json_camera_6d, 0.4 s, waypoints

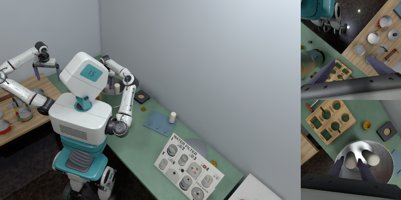R -342 -103 1866, -11 69 72, 99 11 5, 56. L -708 -149 1676, -11 69 72, -99 -4 -12, 128. Base. Camera 1586, 11 -69 -72
{"right": {"position": [-0.342, -0.103, 1.866], "rotation": [0.045, -0.717, 0.695, 0.993, 0.106, 0.046], "gripper": 0.056}, "left": {"position": [-0.708, -0.149, 1.676], "rotation": [0.049, 0.726, -0.686, -0.992, -0.043, -0.117], "gripper": 0.128}, "base": [0.000, 0.000, 0.000]}

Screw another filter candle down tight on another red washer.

{"right": {"position": [-0.344, -0.103, 1.866], "rotation": [-0.698, -0.568, 0.437, 0.708, -0.452, 0.543], "gripper": 0.056}, "left": {"position": [-0.708, -0.149, 1.676], "rotation": [0.050, 0.726, -0.686, -0.992, -0.043, -0.117], "gripper": 0.128}, "base": [0.000, 0.000, 0.000]}
